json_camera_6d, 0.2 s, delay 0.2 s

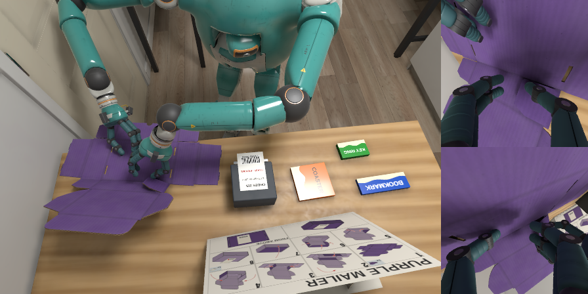R -302 7 871, 34 92 18, 86 -22 -46, 48, tips 0 -32 145, 12 33 147, -12 33 147. L -228 78 810, -45 64 62, 90 33 30, 34, tips 0 26 145, 12 -25 146, -12 -26 146. Base. Camera 789, -8 -44 -89
{"right": {"position": [-0.302, 0.007, 0.871], "rotation": [0.388, -0.313, 0.867, 0.857, -0.224, -0.464], "gripper": 0.048, "thumb": [0.000, -0.032, 0.145], "index": [0.012, 0.033, 0.147], "middle": [-0.012, 0.033, 0.147]}, "left": {"position": [-0.228, 0.078, 0.810], "rotation": [0.009, -0.694, 0.720, 0.895, 0.326, 0.303], "gripper": 0.034, "thumb": [0.000, 0.026, 0.145], "index": [0.012, -0.025, 0.146], "middle": [-0.012, -0.026, 0.146]}, "base": [0.000, 0.000, 0.000]}

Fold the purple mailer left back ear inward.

{"right": {"position": [-0.302, 0.010, 0.880], "rotation": [0.397, -0.332, 0.856, 0.850, -0.218, -0.479], "gripper": 0.061, "thumb": [0.000, -0.045, 0.146], "index": [0.012, 0.033, 0.147], "middle": [-0.012, 0.033, 0.147]}, "left": {"position": [-0.181, 0.060, 0.766], "rotation": [0.107, -0.572, 0.814, 0.841, 0.488, 0.233], "gripper": 0.034, "thumb": [0.000, 0.026, 0.145], "index": [0.012, -0.025, 0.146], "middle": [-0.012, -0.026, 0.146]}, "base": [0.000, 0.000, 0.000]}
